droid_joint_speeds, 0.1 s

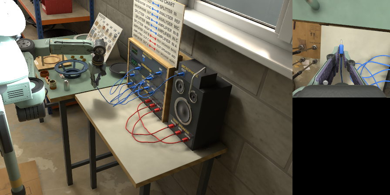R joints -84 107 87 105 -96 -94 -115, 637 294 106, -2 21 -98, 100 8 0, 11. Torso joints 618. Base. Camera 69 -1115 954, 47 71 -52, 86 -51 7

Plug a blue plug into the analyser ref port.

[0.11, 0.03, -0.18, -0.08, -0.02, -0.06, 0.63, 1.00, 0.003, 0.000, 0.000, 0.00]
